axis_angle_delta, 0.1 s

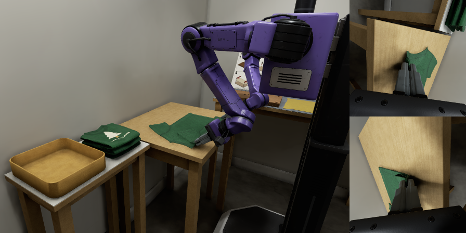R 330 -192 747, 78 0 -63, -63 0 -78, 4. L 329 160 747, 78 0 -63, 63 0 78, 4. Base. Camera 27 920 1149, 46 -82 -34, -87 -50 4

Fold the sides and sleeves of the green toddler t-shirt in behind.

right position: -0.7 0.0 -0.5; rotation: -0.03 -1.00 -0.06 0.4
left position: -0.7 0.0 -0.5; rotation: 0.12 -0.99 0.07 0.5; gripper: 0.4
base: 0.0 0.0 0.0
